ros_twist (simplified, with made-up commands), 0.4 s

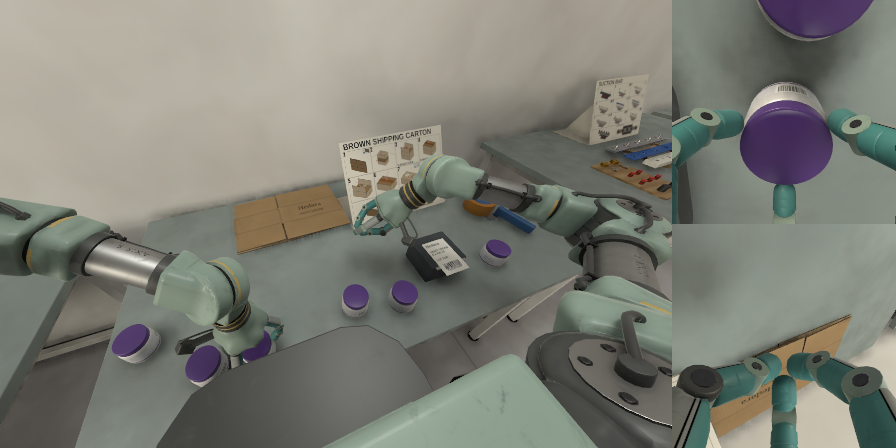R 469 -236 165, 33 56 -76, 38 66 65, 6, tips 0 -11 146, 9 6 147, -10 6 147. L 317 78 64, 0 1 -100, 81 59 1, 66, tips 0 42 147, 35 -20 147, -36 -20 147. Base. Head -20 44. Camera 102 -30 593, 67 -25 -70, -35 -94 0

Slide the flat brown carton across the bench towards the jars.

right_twist: {linear: {x: 0.000, y: 0.000, z: 0.000}, angular: {x: 0.00, y: 0.00, z: 0.00}}
right_gripper: {position: 0.006}
right_thumb: {thumb_x: 0.000, thumb_y: 0.000, thumb_z: 0.000}
right_index: {index_x: 0.000, index_y: 0.000, index_z: 0.000}
right_middle: {middle_x: 0.000, middle_y: 0.000, middle_z: 0.000}
left_twist: {linear: {x: 0.000, y: 0.000, z: 0.000}, angular: {x: 0.00, y: 0.00, z: 0.00}}
left_gripper: {position: 0.078}
left_thumb: {thumb_x: 0.000, thumb_y: 0.007, thumb_z: 0.000}
left_index: {index_x: 0.009, index_y: -0.004, index_z: 0.000}
left_middle: {middle_x: -0.007, middle_y: -0.006, middle_z: 0.000}
cmd_vel: {linear: {x: 0.000, y: 0.000}, angular: {z: 0.000}}
head: {pan: 0.00, tilt: 0.00}
